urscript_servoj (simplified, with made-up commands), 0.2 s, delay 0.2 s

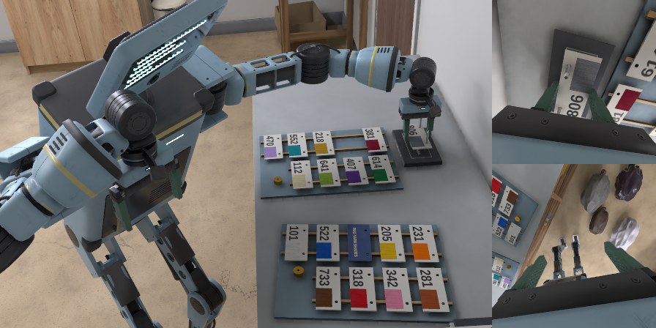R joints 141 37 -70 106 -60 115 -101, 398 -167 363, 0 0 -100, 0 -100 0, 110. L joints 99 78 -74 51 88 -86 -71, 416 743 53, 0 0 -100, -69 -73 0, 55. Torso joints 395. Base. Camera 1186 -592 1088, -61 52 -59, 69 71 -9
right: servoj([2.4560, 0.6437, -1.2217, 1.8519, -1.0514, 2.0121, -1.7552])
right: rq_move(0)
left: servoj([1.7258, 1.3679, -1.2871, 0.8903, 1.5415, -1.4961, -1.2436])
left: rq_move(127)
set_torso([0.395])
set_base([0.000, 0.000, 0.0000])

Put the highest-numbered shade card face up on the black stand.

left: servoj([1.6676, 1.3554, -1.2930, 0.8732, 1.5710, -1.4376, -1.2514])
left: rq_move(144)
